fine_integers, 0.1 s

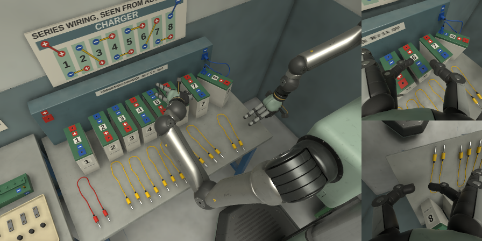R 417 -120 898, 4 24 -97, 11 96 25, 25, tips 0 -22 129, 23 100 131, 0 20 131, -23 96 135. L 659 205 1031, 70 -49 -52, -61 -79 -7, 34, tips 0 26 145, 23 -101 130, 0 -25 147, -23 -101 131. Base. Camera 4 614 1918, 48 -31 -82, -51 -86 2
41713,-12020,89767,1833,30868,3870,2500,0,-2232,12938,2303,10045,13113,0,2039,13090,-2303,9551,13521,65860,20492,103083,23871,-8572,13698,3373,0,2639,14518,2303,-10133,13038,0,-2504,14665,-2303,-10096,13071,0,0,0

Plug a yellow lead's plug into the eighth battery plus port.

41264,-7545,86295,2540,30746,3449,2483,0,-2232,12955,2303,10324,12841,0,2030,13097,-2303,10034,13090,65848,20488,103092,23858,-8581,13709,3394,0,2715,14517,2303,-10287,12918,0,-2512,14660,-2303,-10325,12846,-12,2,2
